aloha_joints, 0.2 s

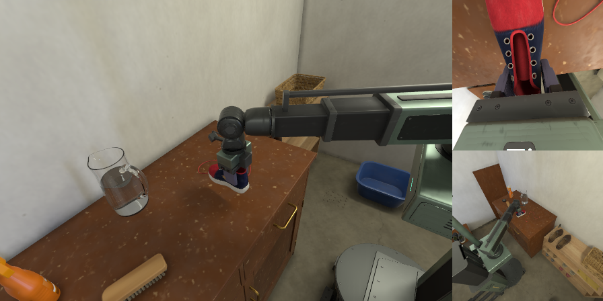R joints -32 98 98 0 -90 33, 553 318 267, 0 -1 -100, -1 -100 1, 46. Torso joints 640. Camera 247 675 724, 55 -58 -61, -77 -62 -10
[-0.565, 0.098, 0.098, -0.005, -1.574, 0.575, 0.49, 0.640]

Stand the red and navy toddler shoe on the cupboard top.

[-0.641, 0.111, 0.111, 0.000, -1.571, 0.650, 0.38, 0.640]
